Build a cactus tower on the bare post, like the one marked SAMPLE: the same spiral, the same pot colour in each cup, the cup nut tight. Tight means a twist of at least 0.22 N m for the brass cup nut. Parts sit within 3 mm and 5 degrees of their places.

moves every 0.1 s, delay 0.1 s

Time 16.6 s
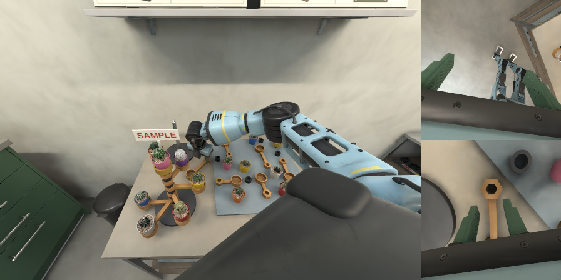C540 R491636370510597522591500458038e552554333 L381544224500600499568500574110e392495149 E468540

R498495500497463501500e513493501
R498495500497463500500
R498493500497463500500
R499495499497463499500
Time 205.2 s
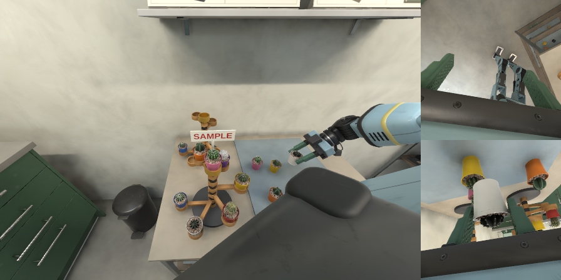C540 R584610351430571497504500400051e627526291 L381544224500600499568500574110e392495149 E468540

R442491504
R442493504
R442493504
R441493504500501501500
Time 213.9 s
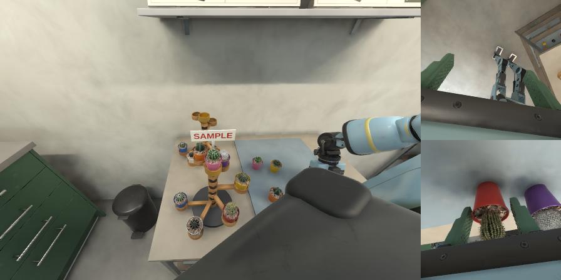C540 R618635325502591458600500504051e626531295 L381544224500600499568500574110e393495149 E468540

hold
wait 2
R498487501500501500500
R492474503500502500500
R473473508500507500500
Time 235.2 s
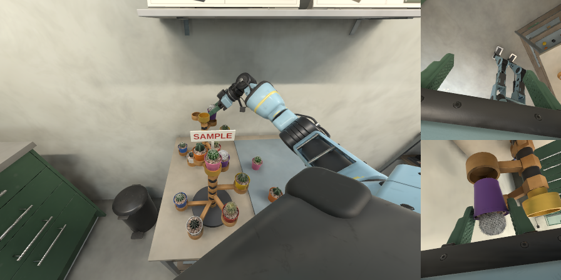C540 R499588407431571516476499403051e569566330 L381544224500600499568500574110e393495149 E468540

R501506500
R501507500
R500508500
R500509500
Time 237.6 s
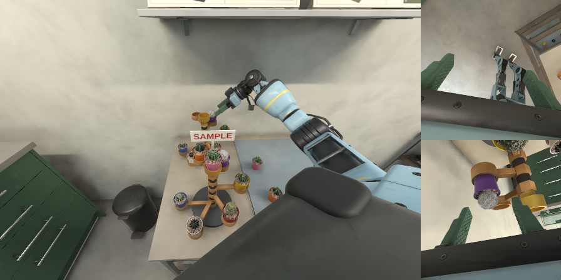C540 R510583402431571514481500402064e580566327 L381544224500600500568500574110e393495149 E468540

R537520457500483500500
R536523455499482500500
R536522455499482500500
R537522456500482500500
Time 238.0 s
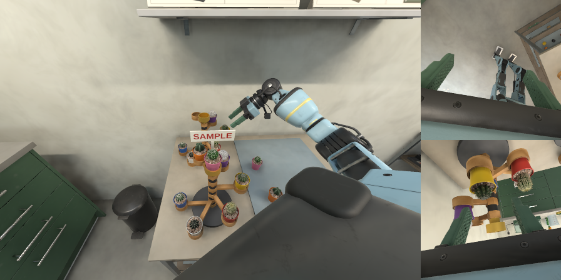C540 R527592382430571495508500400064e601569316 L381544224500600500568500574110e392495149 E468540

R538522456500482500503
R538523455499482500500
R537523455499482500500
R537522456499483501500
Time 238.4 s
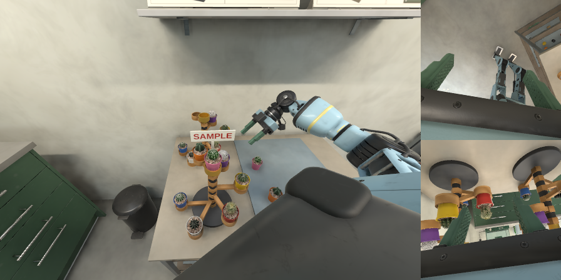C540 R541600365433571479530500404067e613565308 L381544224500600500568500574110e392495149 E468540

R538522456499483501500
R539522456500482500500
R538522457500482500500
R537521458500483500500
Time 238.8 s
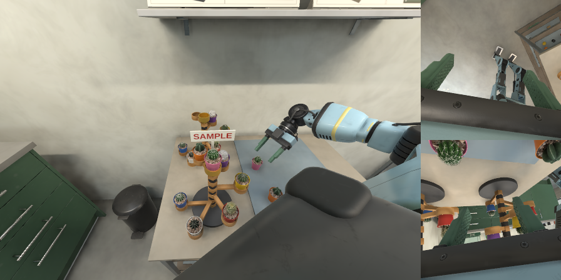C540 R557609347440571463553500415067e623550301 L381544224500600500568500574110e392495149 E468540

R535520461500484500500
R528516469500487500500
R520511478499491500500
R511506488
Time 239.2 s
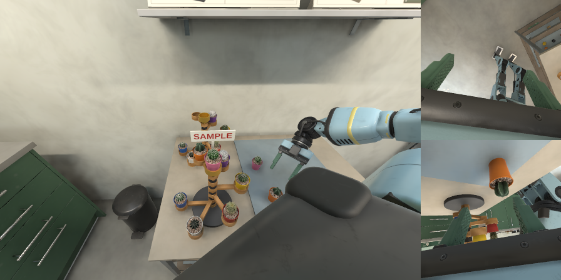C540 R572618329450571449572500430067e624534299 L381544224500600499568500574110e392495149 E468540

R504502495500498499500
hold
hold
R493508493
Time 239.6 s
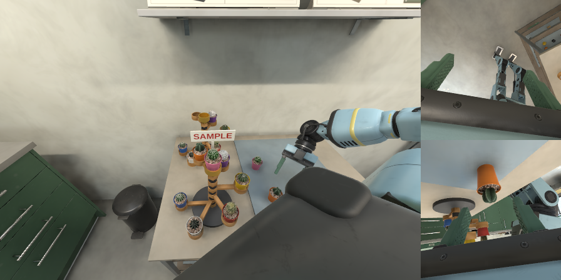C540 R574619327452571448574500432067e623533299 L381544224500600499568500574110e392495149 E468540

R485517485
R481525480
R481528480
R486528486
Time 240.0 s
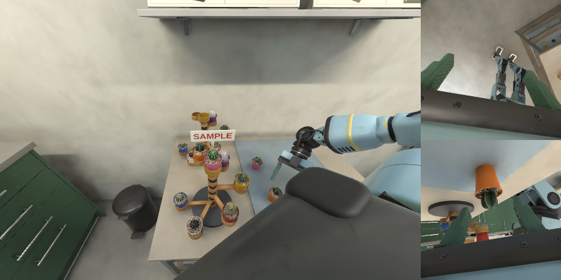C540 R568627321453571448574500433067e624539299 L381544224500600499568500574110e392495149 E468540

R493525493
R498515498
hold
hold
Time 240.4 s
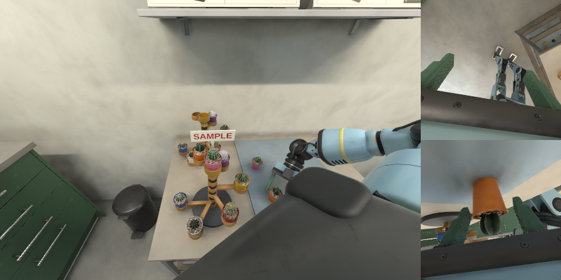C540 R565635318453571448574499433067e624545299 L381544224500600499568500574110e392495149 E468540

R500500500500501500471
hold
R500500500500500500500
hold
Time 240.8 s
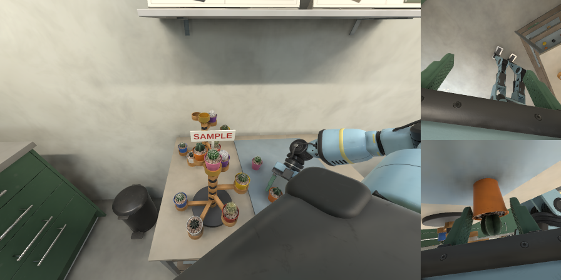C540 R565635318452571448573500432051e624545299 L381544224500600499568500574110e392495149 E468540

hold
hold
R500487500
R499472501
R494460507500502500500
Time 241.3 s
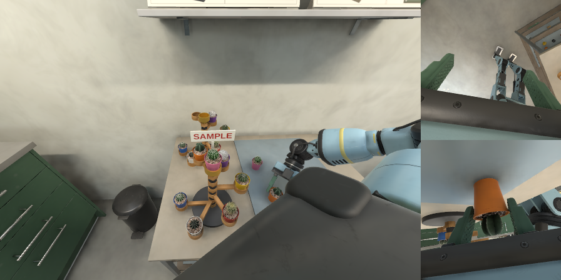C540 R565633318452571448573500432051e624543299 L381544224500600499568500574110e392495149 E468540

R486456513500506500500
R476458523500510500500
R467463532499512501500
R464468536499514501500
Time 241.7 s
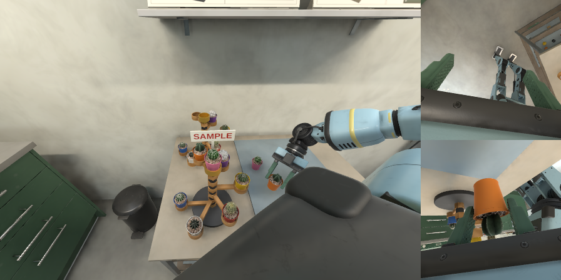C540 R559616324449572453567500426051e623531299 L381544224500600499568500574110e392495149 E468540

R463470536500515500500
R465470535500514500500
R467471534500513501500e496571504
R468473534500514501500
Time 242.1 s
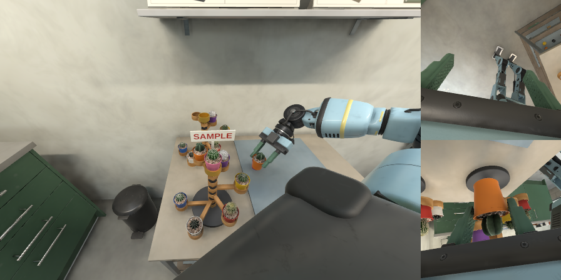C540 R543602339440571463552499414051e623545300 L381544224500600499568500574110e393495149 E468540

R462468537501514500500
R460467538500515500500
R461468537500515500500
R463469537500515500500
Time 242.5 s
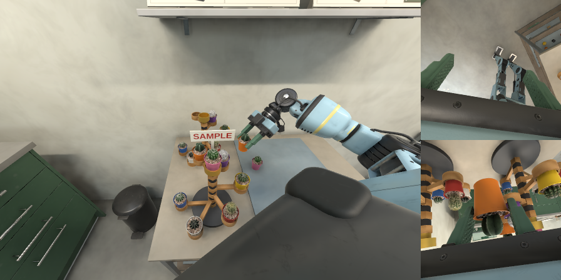C540 R529590353434571476533499406051e613566307 L381544224500600499568500574110e393495149 E468540

R463468537501515500500
R463468538501515501500
R464469538501515501500
R464470538500516500500
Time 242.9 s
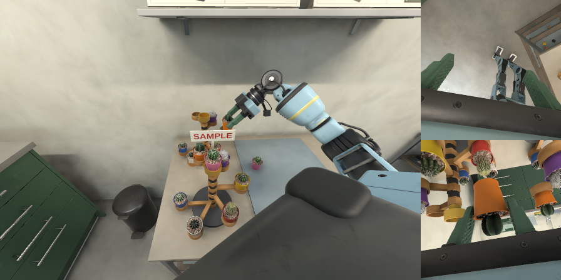C540 R513577369430571491512500401051e596569319 L381544224500600499568500574110e393495149 E468540

R464470538500516500500
R463476539501515500500
R461487541501514500500
R463503539501512500500
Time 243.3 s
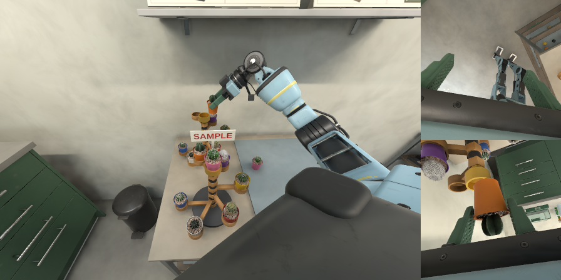C540 R498565385430571507490499401051e578563329 L381544224500600499568500574110e393495149 E468540

R467520535501508501500
R474529528501505501500
R483528519
R492520511
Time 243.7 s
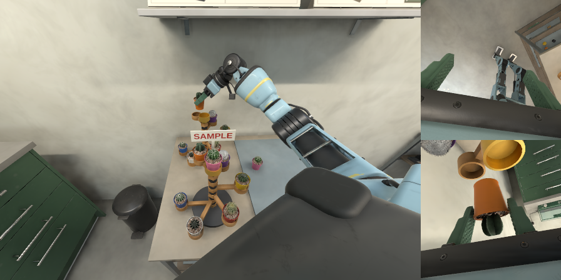C540 R482571401431571516477500403051e559560332 L381544224500600499568500574110e393495149 E468540

R498511505500501500500
hold
hold
R501501500
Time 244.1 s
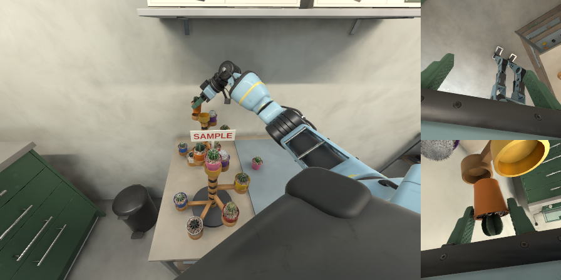C540 R481575403431571516476500403051e557561332 L381544224500600499568500574110e393495149 E468540

hold
R500501501
R498503507
R495505512
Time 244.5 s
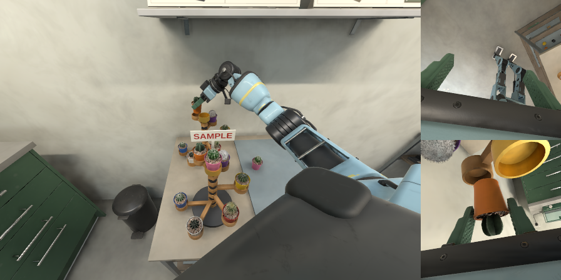C540 R481576403431571516476500403051e557561332 L381544224500600499568500574110e393495149 E468540

R495507509
R498508504
R500508501
R500507500
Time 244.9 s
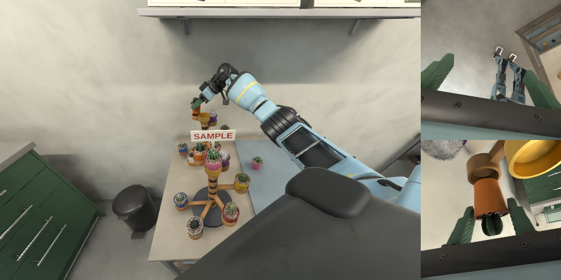C540 R480579406431571516477500403051e553559332 L381544224500600499568500574110e393495149 E468540

R500507500
R500508500
R500508500
R500509499
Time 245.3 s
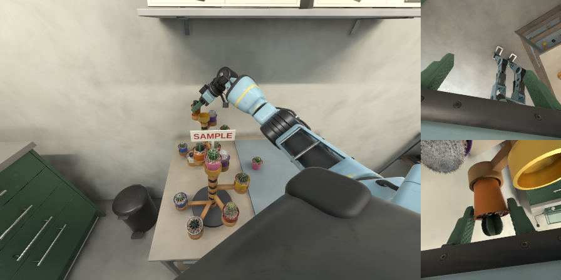C540 R479582406431571516476500403051e553561332 L381544224500600499568500574110e393495149 E468540

R500509500
R500507500
R500503500
hold
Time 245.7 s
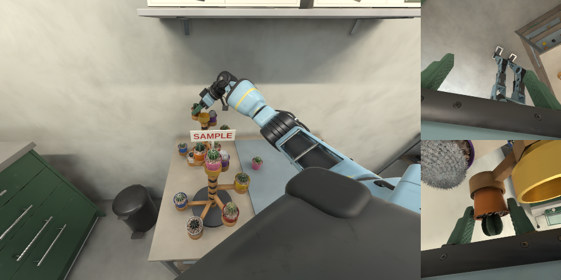C540 R479586406431571516477500403051e553563331 L381544224500600499568500574110e393495149 E468540

hold
R500501500500500500513
hold
hold
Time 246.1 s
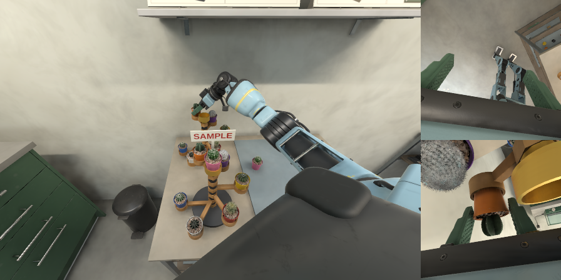C540 R479586406431571516477500403060e553563331 L381544224500600499568500574110e393495149 E468540

hold
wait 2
R507488498
R514476497
R519468495500499499500
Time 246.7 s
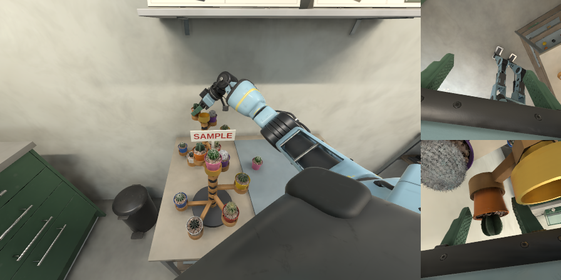C540 R480584406431571516477500403064e555563331 L381544224500600499568500574110e393495149 E468540

R519467492499497496503
R514473486498491486500
R509482480497485476500
R506492478497482471500
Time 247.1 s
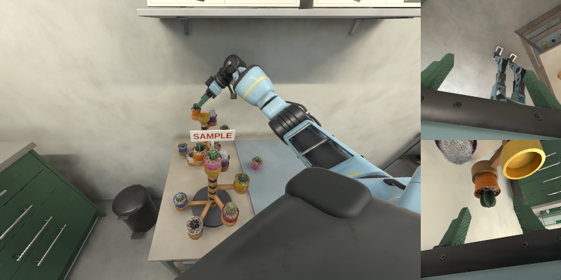C540 R488570401440580509485501401067e554550333 L381544224500600499568500574110e392495149 E468540

R506501478499482469500
R506508479501482469500
R507512482502483471500
R506513486503486477503
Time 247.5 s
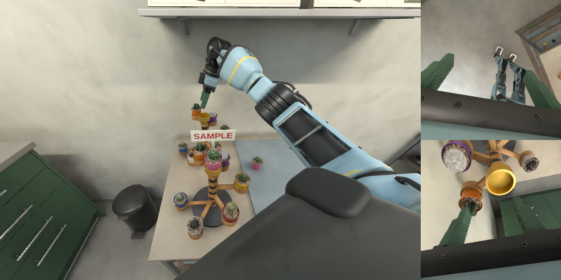C540 R491571392479598498512500401067e541540332 L381544224500600499568500574110e393495149 E468540

R504511490503490483500
R502507495502494490500
R500502498
hold
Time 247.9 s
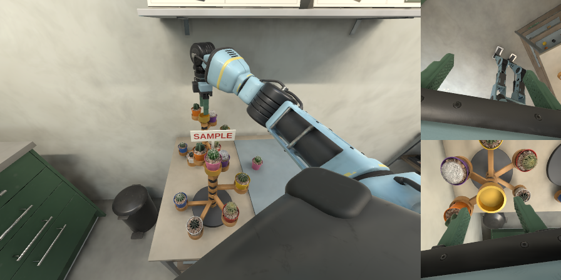C540 R492575389500600500525500403070e539541331 L381544224500600499568500574110e393495149 E468540

hold
hold
hold
R500513500
R500525500
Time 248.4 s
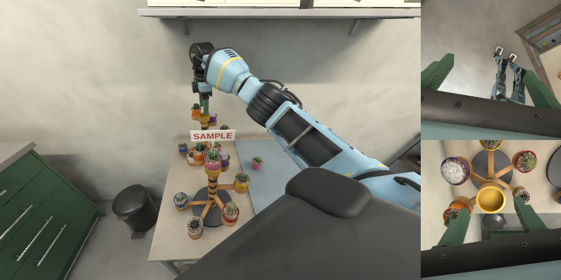C540 R492577389500600500525500403070e539542331 L381544224500600500568500574110e393495149 E468540

R500529500
R499523500500500501500
R500514500
hold
